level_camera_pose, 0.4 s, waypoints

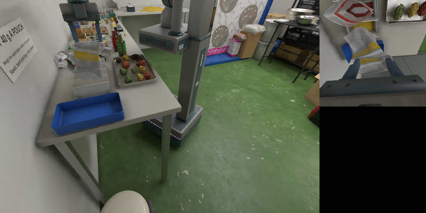R -254 180 548, 9 96 -26, 94 1 34, 66. Base. Camera 1236, 0 66 75, 100 0 0
R437545387509596474594501534066 B500500500

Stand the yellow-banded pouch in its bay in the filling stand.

R436545389513595473592499540068
